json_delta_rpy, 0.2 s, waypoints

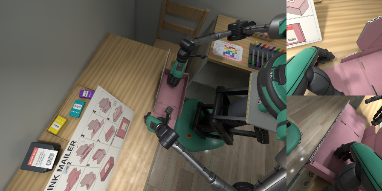R 410 -64 824, 2 -15 -99, -8 98 -16, 86, tips 15 -4 124, 20 99 125, 4 96 125, -12 98 121, -27 98 106. L 438 228 864, -25 -55 -80, -94 -5 33, 96, tips 15 9 124, 21 -101 125, 4 -104 125, -12 -103 122, -27 -98 105. Base. Camera 472 417 1570, 11 -36 -93, -93 -36 2

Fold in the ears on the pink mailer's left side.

{"right": {"position": {"x": 0.3, "y": -2.9, "z": -11.4}, "rotation": {"roll": -2.2, "pitch": 0.5, "yaw": -0.3}, "grip": 0.96, "thumb": {"thumb_x": 0.1, "thumb_y": -0.6, "thumb_z": -0.1}, "index": {"index_x": -0.2, "index_y": 0.4, "index_z": 0.1}, "middle": {"middle_x": -3.0, "middle_y": 10.6, "middle_z": 1.0}, "ring": {"ring_x": -0.1, "ring_y": -0.5, "ring_z": 0.0}, "little": {"little_x": 0.1, "little_y": -0.1, "little_z": 0.0}}, "left": {"position": {"x": -13.8, "y": -45.5, "z": -6.4}, "rotation": {"roll": -0.8, "pitch": 0.7, "yaw": 0.4}, "thumb": {"thumb_x": 0.1, "thumb_y": 3.4, "thumb_z": -1.3}, "index": {"index_x": 0.0, "index_y": -5.0, "index_z": -0.7}, "middle": {"middle_x": -0.2, "middle_y": -2.2, "middle_z": -0.2}, "ring": {"ring_x": 0.1, "ring_y": -3.3, "ring_z": -0.3}, "little": {"little_x": -1.1, "little_y": -5.6, "little_z": -3.0}}, "base": {"forward": -0.1, "left": -0.5, "turn_left": 0.0}}
